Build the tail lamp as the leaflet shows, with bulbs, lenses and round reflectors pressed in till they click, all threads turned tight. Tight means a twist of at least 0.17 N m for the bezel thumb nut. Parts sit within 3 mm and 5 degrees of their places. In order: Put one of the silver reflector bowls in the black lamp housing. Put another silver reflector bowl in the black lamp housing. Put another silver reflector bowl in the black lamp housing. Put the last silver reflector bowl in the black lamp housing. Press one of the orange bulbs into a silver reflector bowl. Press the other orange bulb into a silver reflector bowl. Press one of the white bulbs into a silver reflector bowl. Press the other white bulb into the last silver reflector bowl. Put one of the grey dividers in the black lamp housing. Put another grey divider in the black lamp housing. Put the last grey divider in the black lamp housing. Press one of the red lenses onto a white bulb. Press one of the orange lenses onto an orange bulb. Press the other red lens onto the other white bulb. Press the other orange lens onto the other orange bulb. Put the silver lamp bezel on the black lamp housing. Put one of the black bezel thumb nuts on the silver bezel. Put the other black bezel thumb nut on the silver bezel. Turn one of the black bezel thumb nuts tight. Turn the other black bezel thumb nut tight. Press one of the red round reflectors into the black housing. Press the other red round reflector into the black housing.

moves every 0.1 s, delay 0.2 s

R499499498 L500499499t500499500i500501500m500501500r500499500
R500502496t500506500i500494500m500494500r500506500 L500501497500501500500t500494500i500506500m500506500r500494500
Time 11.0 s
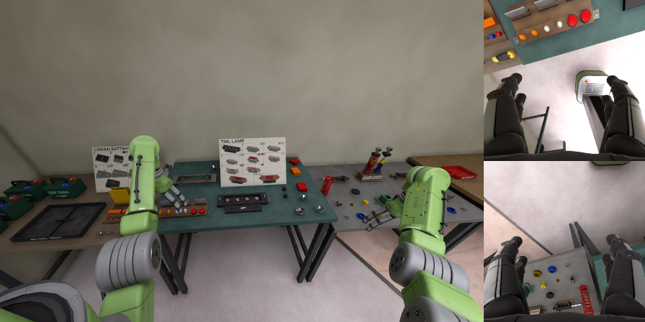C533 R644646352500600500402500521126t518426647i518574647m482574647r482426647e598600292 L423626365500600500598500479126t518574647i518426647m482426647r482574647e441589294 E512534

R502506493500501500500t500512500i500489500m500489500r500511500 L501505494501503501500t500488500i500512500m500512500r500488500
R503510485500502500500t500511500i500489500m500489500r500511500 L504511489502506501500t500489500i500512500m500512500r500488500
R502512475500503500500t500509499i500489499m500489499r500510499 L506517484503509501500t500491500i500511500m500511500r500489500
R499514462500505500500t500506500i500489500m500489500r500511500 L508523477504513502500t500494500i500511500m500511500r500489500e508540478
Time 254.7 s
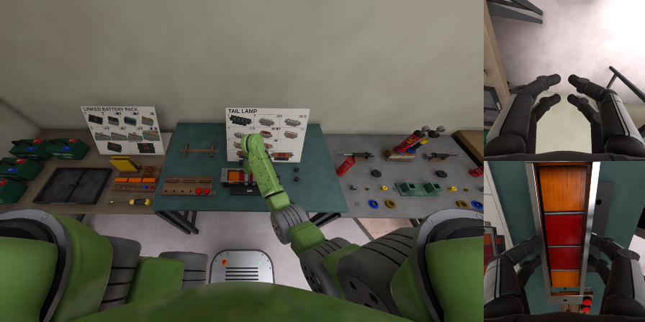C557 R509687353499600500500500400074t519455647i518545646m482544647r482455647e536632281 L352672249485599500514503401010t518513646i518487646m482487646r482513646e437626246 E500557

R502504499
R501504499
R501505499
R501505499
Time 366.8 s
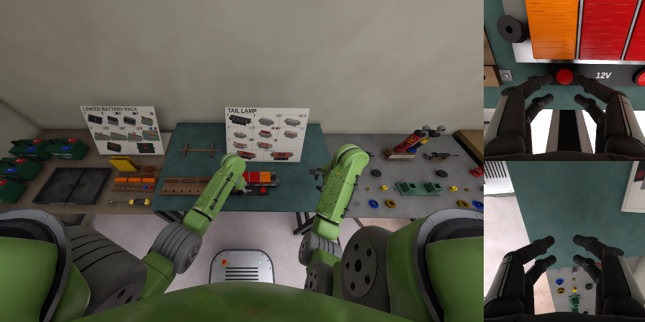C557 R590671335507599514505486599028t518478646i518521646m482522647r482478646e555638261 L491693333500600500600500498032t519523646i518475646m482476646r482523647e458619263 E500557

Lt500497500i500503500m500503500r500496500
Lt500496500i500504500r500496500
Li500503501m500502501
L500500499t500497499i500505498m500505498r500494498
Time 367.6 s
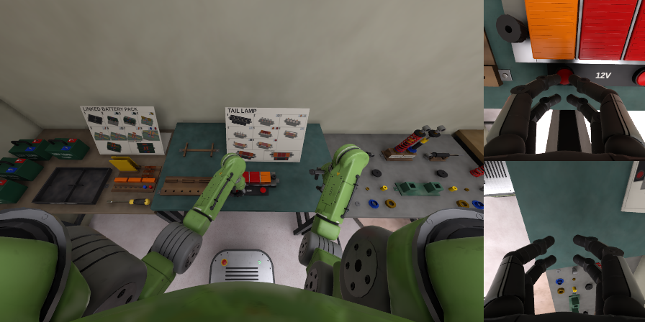C557 R590671335507599514505486599028t518478646i518522646m482522647r482478646e555638261 L491693333500600500600500498010t519513646i518487645m482488645r482511646e458619264 E500557

L498511497
L498513496i500498502
L498515496t499500500i500498503
L498516496i500498504
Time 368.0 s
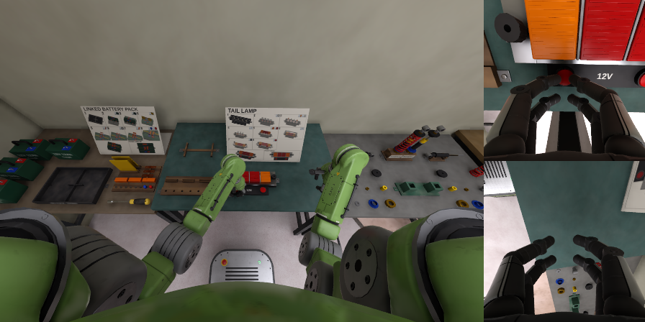C556 R590671335507599514505486599028t518478646i518521646m482522647r482478646e555638262 L491694333500600501600500498011t519514646i518487645m482486647r482514647e458620264 E500557

L498517496
Lt500498500i500499502m500505499r500496499
Lt500495499i500504500m500509497r500491497
hold
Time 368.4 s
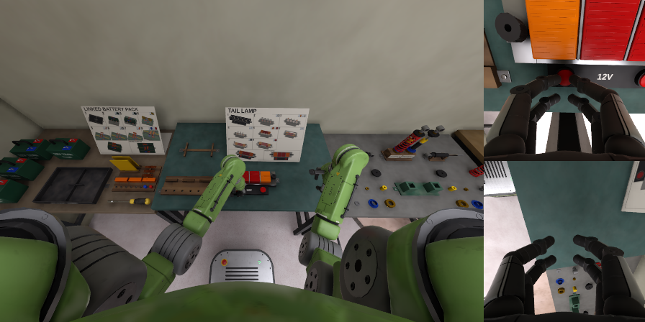C556 R590671335507599514505485599028t518478646i518521646m482522647r482478646e555638262 L491694334500600503600500499011t518514646i518487644m482486647r482514647e458620264 E500557

hold
Lt500496499
L497514496t500497499i500504500m500501499r500500499
L497507496t500505500i500496502m500492501r500508501
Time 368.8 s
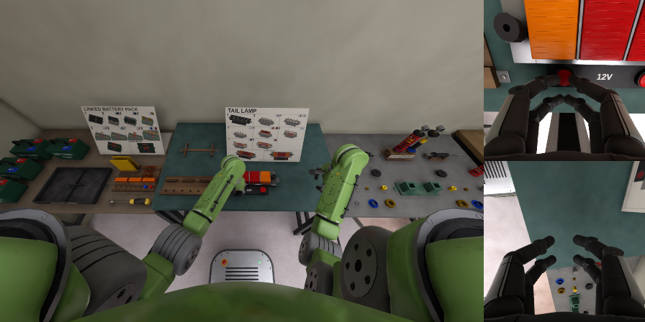C556 R590671335507599514505486599028t518478646i518522646m482522647r482478646e555638262 L491694334500600503600500499011t518513646i518486644m482493645r482507644e457620264 E500557

L497496496496499500500t500515501i500486503m500480502r500520502
L498480497497497500500t500519501i500480503m500475502r500524502
L492466501499494500500t500515501i500482502r500519501
L476462505499489500500i500491500
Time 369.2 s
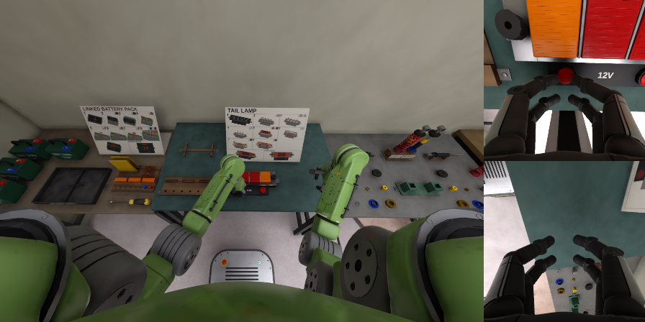C557 R590671335507599514505486599028t518478646i518522646m482522647r482478646e555638261 L490694332500600501600500499018t518518646i518484645m482486645r482514645e457619263 E500557

L459467508498486501500e492490502
L449476511498485501500i500499500e491497503
L444483513499484501500e491498505
L442486514499484501500e490496508
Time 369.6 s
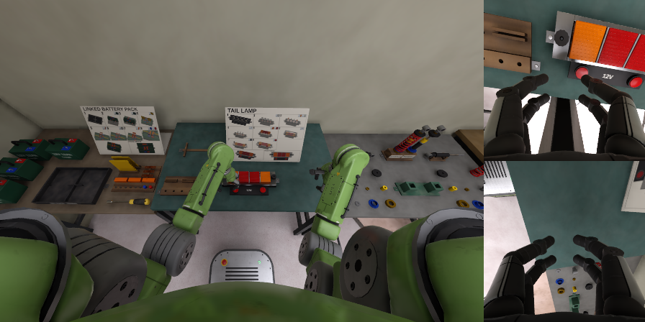C557 R590671335506599514505486599028t518478646i518522646m482522647r482478646e555638261 L481679335500600499599500514050t518533647i518467646m482468646r482533646e455614262 E500557

L445487513499485501500e491495510
L452488510499487501500
L460491507499490501500
L470494506500493501500
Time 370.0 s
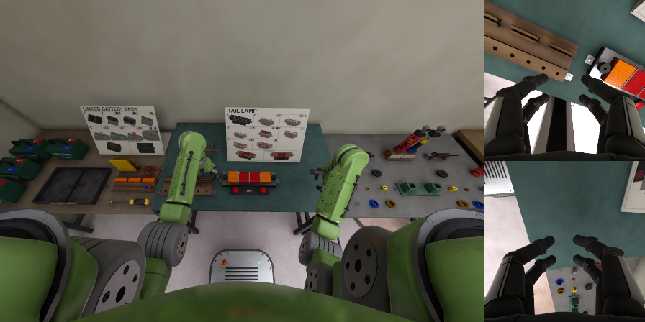C557 R590671335507599514505486599028t518478646i518522646m482522647r482478646e555638261 L454672341501600497592500539050t518533647i518467647m482467646r482533646e451613264 E500557

L480497504500495501500
L489500502500497501500
L495502500
hold
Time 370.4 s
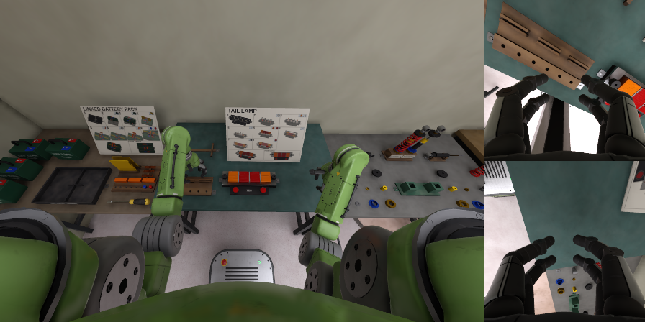C557 R590671335507599514505486599028t518478646i518522646m482522647r482478646e555638261 L443670343501600497588501548050t518533647i518467647m482467646r482533646e448611268 E500557

hold
hold
hold
hold
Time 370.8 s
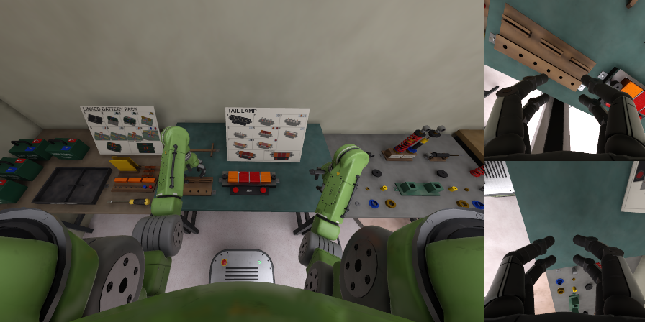C557 R590671335507599514505486599028t518478646i518522646m482522647r482478646e555638261 L442670343500600497587502548050t518533647i518467647m482467646r482533646e448611269 E500557

hold
hold
hold
hold
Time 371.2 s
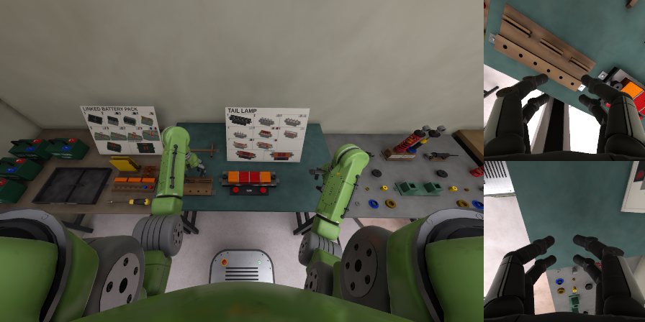C557 R590671335507599514505486599028t518478646i518522646m482522647r482478646e555638261 L442670344500600497587502548050t518533647i518467647m482467646r482533646e448611269 E500557

L499499499
hold
hold
hold
hold
hold
L500500499
done
